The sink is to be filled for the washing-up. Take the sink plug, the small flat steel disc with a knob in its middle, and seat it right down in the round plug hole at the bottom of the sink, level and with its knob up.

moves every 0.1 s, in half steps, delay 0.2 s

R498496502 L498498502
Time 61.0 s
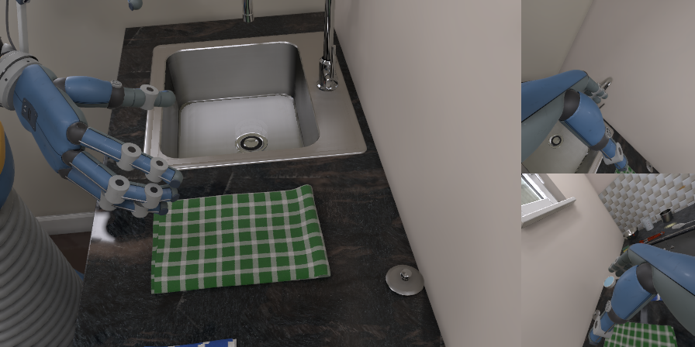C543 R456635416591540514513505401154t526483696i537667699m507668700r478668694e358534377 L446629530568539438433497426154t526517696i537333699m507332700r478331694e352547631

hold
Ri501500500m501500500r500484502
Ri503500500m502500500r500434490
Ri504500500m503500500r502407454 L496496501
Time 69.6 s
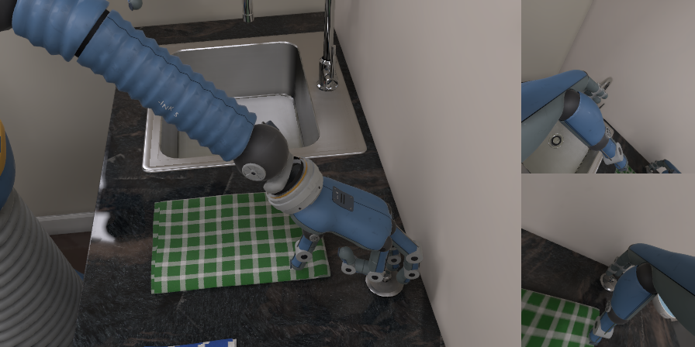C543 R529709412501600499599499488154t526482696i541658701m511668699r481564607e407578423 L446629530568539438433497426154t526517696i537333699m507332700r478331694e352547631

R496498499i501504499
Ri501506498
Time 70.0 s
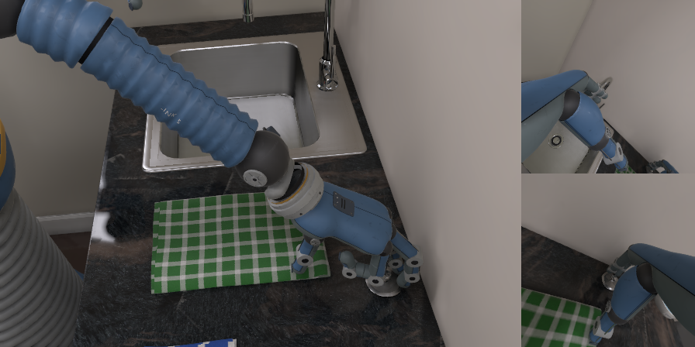C543 R529710412502600499599498488154t527482696i541662700m511668699r481564607e407578422 L446629530568539438433497426154t526517696i537333699m507332700r478331694e352547631

Rt500508502i500494500m500491500
Rt500512502i500491500m500487500
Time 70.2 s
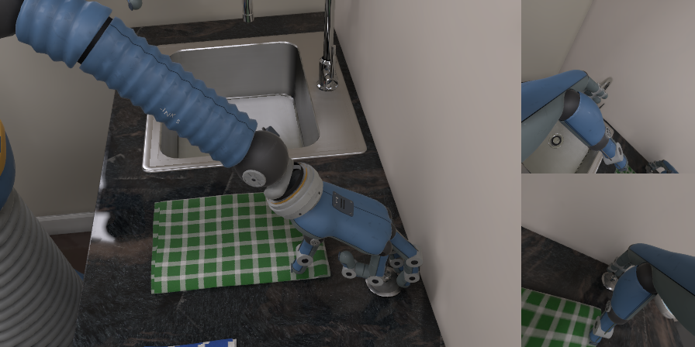C543 R529710412502600500599498488154t527482696i542663700m511668699r481564607e407578422 L446629530568539438433497426154t526517696i537333699m507332700r478331694e352547631

Ri500490499m500487500
Rt500512500i500491499m500487500
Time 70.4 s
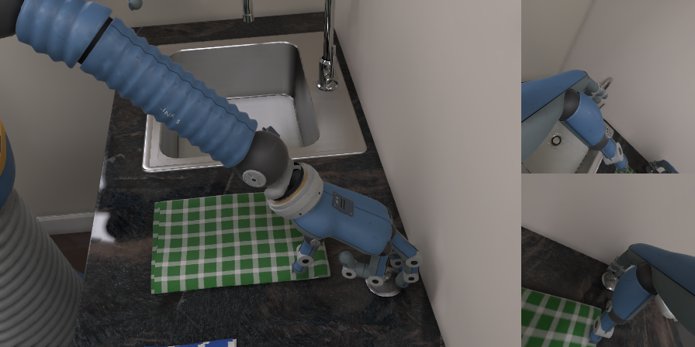C543 R529710412502600500599498488138t527492698i541655700m511657699r481564607e407578422 L446629530568539438433497426154t526517696i537333699m507332700r478331694e352547631

Rt500509500i500489500m500487501
Rt500510499i500487500m500488500
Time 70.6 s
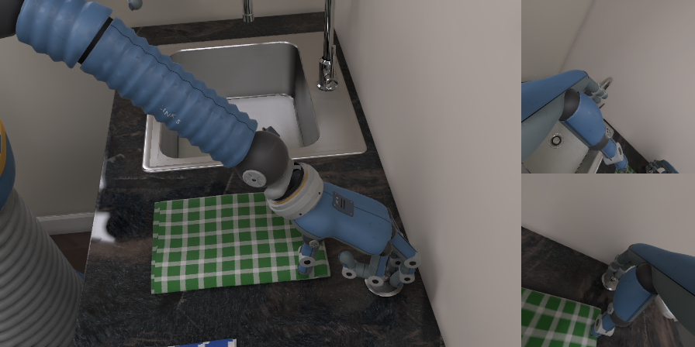C543 R529710412502600500599498488125t527499698i541650699m511650699r481564607e407578422 L446629530568539438433497426154t526517696i537333699m507332700r478331694e352547631

Rt500510500i500488500m500488500
Rt500511500i500488500m500502500
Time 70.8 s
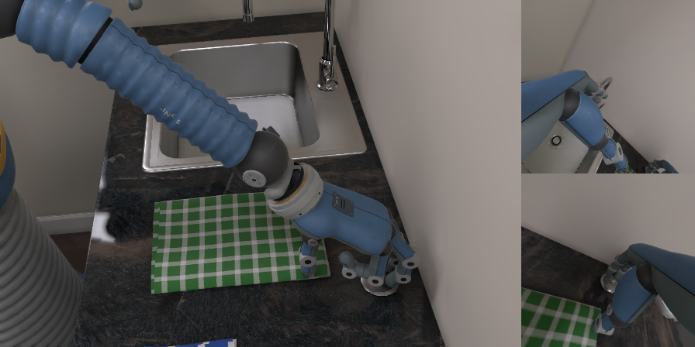C543 R529710412502600500599498488115t527503698i541643700m511644700r481564607e407578422 L446629530568539438433497426154t526517696i537333699m507332700r478331694e352547631

Rt500511500i500488500m500505500
Rt500510500i500488500
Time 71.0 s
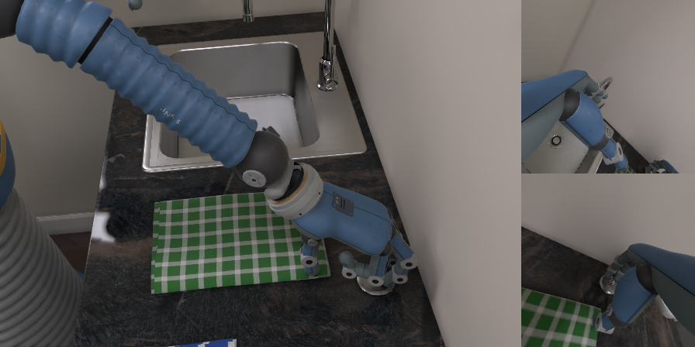C543 R529710412502600500599498488100t527511698i541633700m511642700r481564607e407578422 L446629530568539438433497426154t526517696i537333699m507332700r478331694e352547631

Rt500510500i500488500
Rt500510500i500488500
